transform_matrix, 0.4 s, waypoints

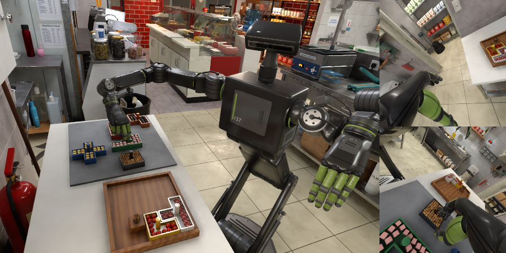R 408 -418 114, -1 2 -100, 14 99 2, 30, tips 15 24 125, 24 69 126, 6 69 125, -10 40 66, -21 39 60. L 344 362 305, 0 0 -100, -100 0 0, 96, tips 15 12 123, 21 -106 124, 4 -106 125, -13 -107 122, -28 -104 102. Base. Camera 909 440 684, -65 -60 -46, -70 71 7
right matrix: -0.991 0.136 -0.012 0.408 0.136 0.990 0.022 -0.418 0.015 0.020 -1.000 0.114; gripper: 0.030; thumb: 0.015 0.024 0.125; index: 0.024 0.069 0.126; middle: 0.006 0.069 0.125; ring: -0.010 0.040 0.066; little: -0.021 0.039 0.060
left matrix: 0.000 -1.000 -0.002 0.344 -1.000 0.000 -0.002 0.362 0.002 0.002 -1.000 0.305; gripper: 0.096; thumb: 0.015 0.012 0.123; index: 0.021 -0.106 0.124; middle: 0.004 -0.106 0.125; ring: -0.013 -0.107 0.122; little: -0.028 -0.104 0.102
base: 0.000 0.000 0.000

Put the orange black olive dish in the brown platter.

right matrix: -0.919 0.395 -0.007 0.312 0.395 0.919 0.019 -0.536 0.014 0.014 -1.000 0.112; index: 0.024 0.070 0.126
left matrix: 0.000 -1.000 -0.002 0.343 -1.000 0.000 -0.002 0.361 0.002 0.002 -1.000 0.305
